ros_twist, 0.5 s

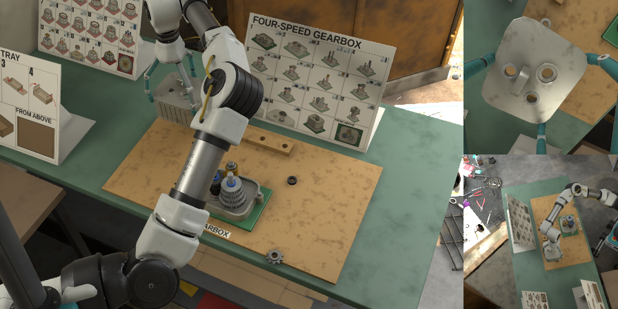R 682 -376 152, -1 0 -100, -73 68 0, 144, tips 0 -79 200, 66 40 200, -67 40 200. Base. Camera -398 -289 1157, 63 -13 -77, -27 -96 -7

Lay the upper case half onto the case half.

twist: {linear: {x: -0.192, y: -0.025, z: 0.092}, angular: {x: 0.00, y: 0.00, z: 0.00}}
gripper: {position: 0.129}
thumb: {thumb_x: 0.000, thumb_y: 0.000, thumb_z: 0.000}
index: {index_x: 0.000, index_y: 0.000, index_z: 0.000}
middle: {middle_x: 0.000, middle_y: 0.000, middle_z: 0.000}
cmd_vel: {linear: {x: 0.000, y: 0.000}, angular: {z: 0.000}}
